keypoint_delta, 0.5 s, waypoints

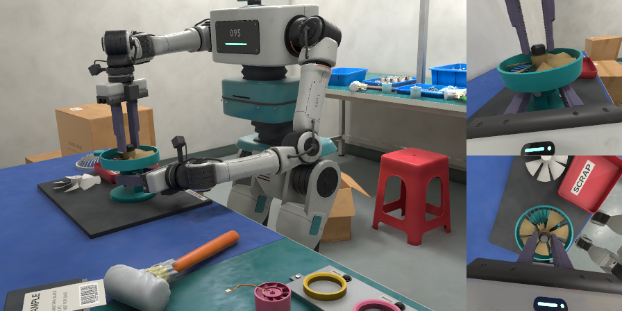R -287 314 1251, 0 100 0, 60 0 80, 33. L -294 400 1256, -79 16 60, 61 0 80, 59. Base. Camera 463, -1 27 96, 100 5 0

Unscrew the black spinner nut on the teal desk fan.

R500500500519500525482500475 L500501500494501492506502508
